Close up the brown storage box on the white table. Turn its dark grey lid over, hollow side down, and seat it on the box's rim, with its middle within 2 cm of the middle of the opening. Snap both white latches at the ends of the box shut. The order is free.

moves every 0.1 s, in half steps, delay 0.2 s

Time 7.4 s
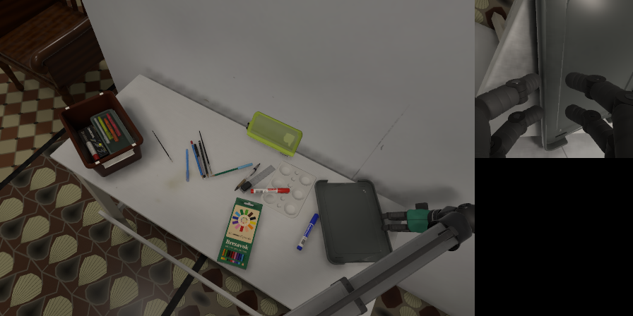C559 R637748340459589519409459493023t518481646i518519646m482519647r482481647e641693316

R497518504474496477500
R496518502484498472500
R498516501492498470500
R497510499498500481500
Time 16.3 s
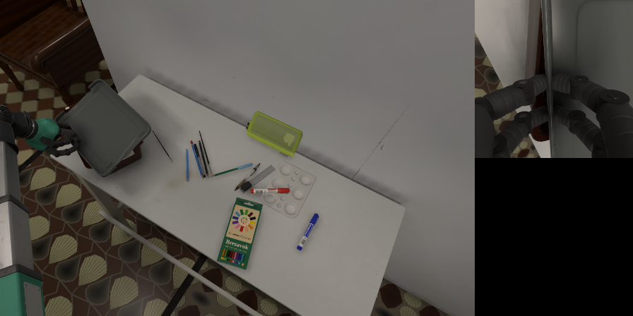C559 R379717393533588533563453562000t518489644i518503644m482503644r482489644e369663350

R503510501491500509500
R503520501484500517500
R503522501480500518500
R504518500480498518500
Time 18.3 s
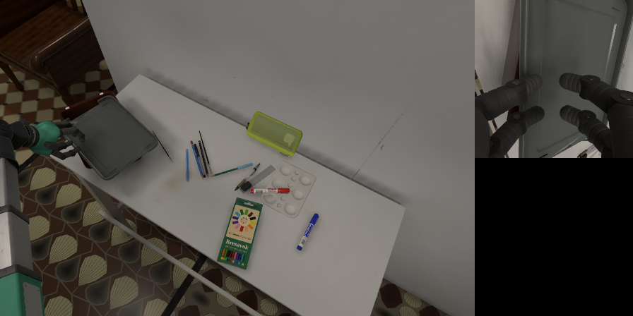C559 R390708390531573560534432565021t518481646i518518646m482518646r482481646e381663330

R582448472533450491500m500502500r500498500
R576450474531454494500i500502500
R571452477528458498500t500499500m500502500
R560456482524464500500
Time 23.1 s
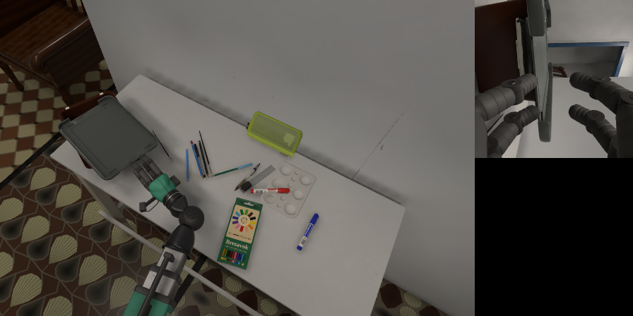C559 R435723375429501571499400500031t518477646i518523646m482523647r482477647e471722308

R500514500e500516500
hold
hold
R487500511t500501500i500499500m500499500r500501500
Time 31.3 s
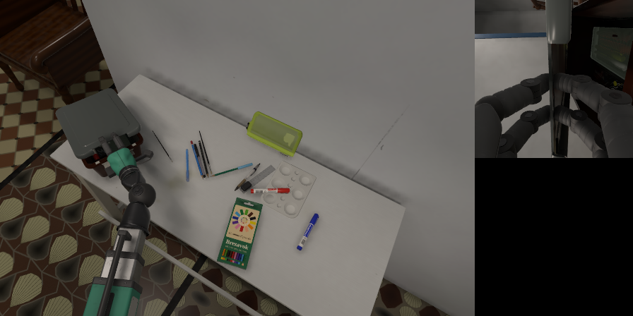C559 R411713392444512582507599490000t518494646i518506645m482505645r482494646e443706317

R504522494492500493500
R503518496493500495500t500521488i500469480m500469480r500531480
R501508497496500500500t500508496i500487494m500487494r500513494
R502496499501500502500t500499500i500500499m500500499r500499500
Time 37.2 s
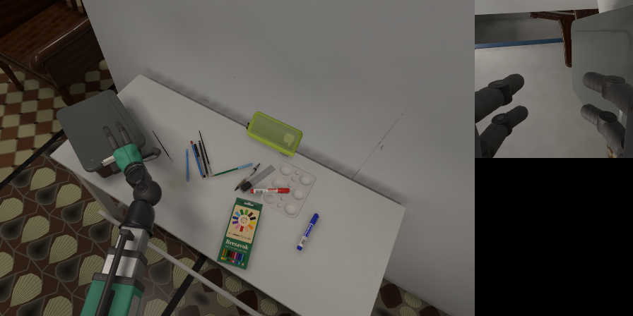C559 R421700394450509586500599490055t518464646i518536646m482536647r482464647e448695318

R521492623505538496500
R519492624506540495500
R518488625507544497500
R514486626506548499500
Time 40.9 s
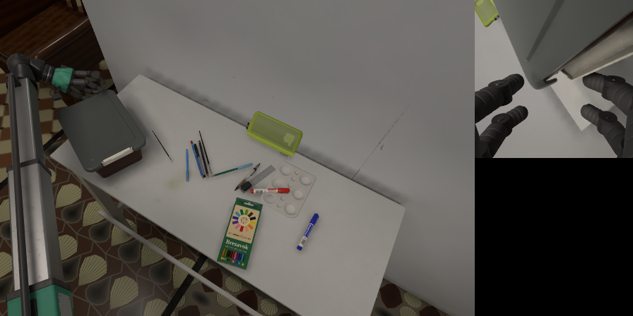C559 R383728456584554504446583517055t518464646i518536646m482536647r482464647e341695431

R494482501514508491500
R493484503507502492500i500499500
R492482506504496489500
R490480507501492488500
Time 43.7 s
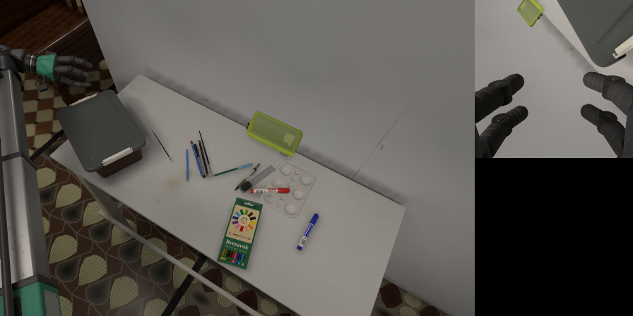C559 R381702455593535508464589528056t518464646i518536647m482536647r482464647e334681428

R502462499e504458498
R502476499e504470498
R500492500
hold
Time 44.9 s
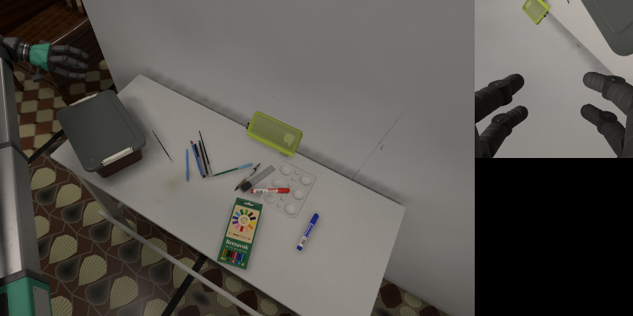C559 R381694455593536508463588528056t518464646i518536647m482536647r482464647e334672427

hold
hold
hold
hold
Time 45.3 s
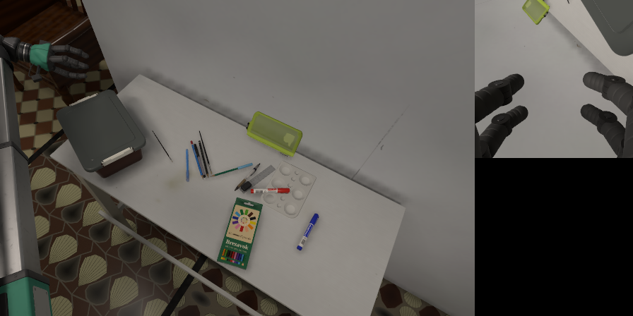C559 R381694455593536508463588528056t518464646i518536647m482536647r482464647e334672427

done
